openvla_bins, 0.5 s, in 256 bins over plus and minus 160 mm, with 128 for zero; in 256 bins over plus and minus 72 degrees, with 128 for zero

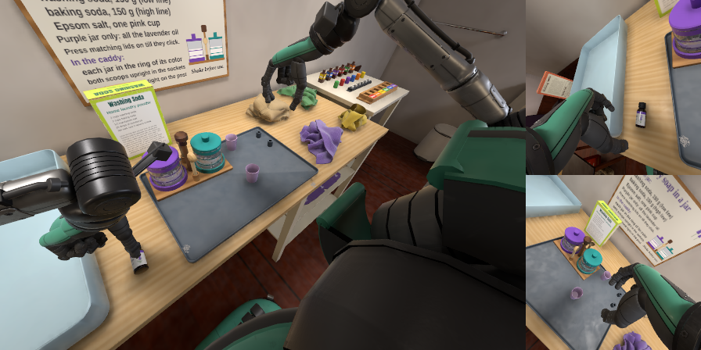R 44 -180 445, -8 67 74, -83 -45 32, 48, tips 15 15 124, 24 78 126, 6 78 125, -10 40 66, -22 39 59. L -274 131 339, -5 80 59, 97 18 -16, 43, tips 15 -4 125, 15 -80 126, 6 -44 75, -10 -40 66, -21 -39 60. Base. Head -42 42. Camera 494, 8 -67 -73

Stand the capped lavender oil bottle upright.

128 128 128 128 128 128 128 128 128 128 128 128 128 128 128 128 128 128 128 128 128 128 115 128 147 114 83 84 70 128 121 128 128 131 128 129 128 128 127 128 128 128 129 128 128 128 128 128 128
